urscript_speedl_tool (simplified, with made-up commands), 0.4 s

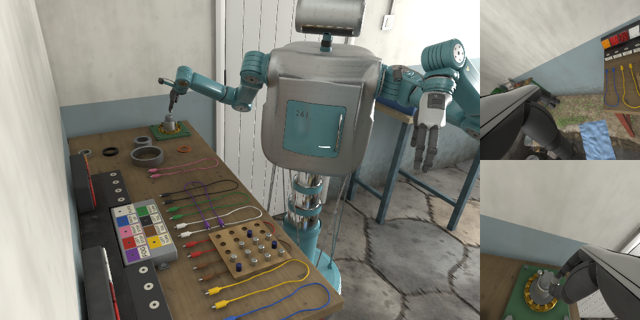R -303 585 1540, -34 94 1, -3 -2 100, 3, tips 16 34 124, 16 59 125, 6 45 63. L 413 363 705, 0 100 0, 30 0 95, 96, tips 15 12 123, 21 -106 124, 4 -106 125. Base. Camera 1578, 1 49 87, 100 -3 0

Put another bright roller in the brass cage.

right: speedl(in_tool([-0.080, 0.135, 0.111, -0.19, -0.01, 0.53]), a=5)
right: rq_move(255)
right: set_thumb([0.000, 0.000, 0.000])
right: set_index([0.000, 0.000, 0.000])
right: set_middle([0.000, 0.000, 0.000])
left: speedl(in_tool([0.000, 0.000, 0.000, 0.00, 0.00, 0.00]), a=5)
left: rq_move(0)
left: set_thumb([0.000, 0.000, 0.000])
left: set_index([0.000, 0.000, 0.000])
left: set_middle([0.000, 0.000, 0.000])
set_base([0.000, 0.000, 0.000])
